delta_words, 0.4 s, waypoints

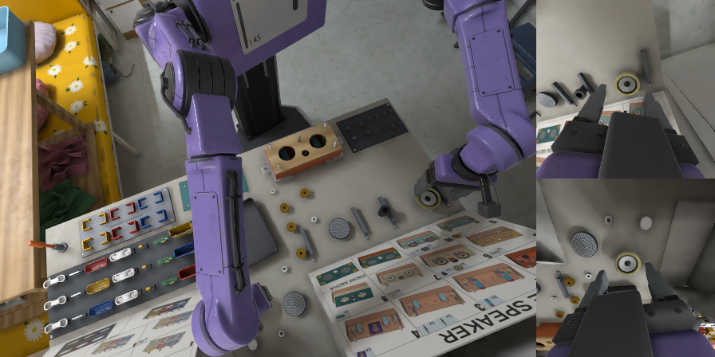R -104 613 -50, 0 100 0, -84 0 -54, 68. L 322 609 190, -2 100 -6, 99 1 -17, 67. Base. Camera 685, -10 93 36, 99 11 0

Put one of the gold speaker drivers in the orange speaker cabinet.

R left 4 down 34 near 3 tipaway 0 L right 1 down 6 near 2 tipaway 0 B500500500
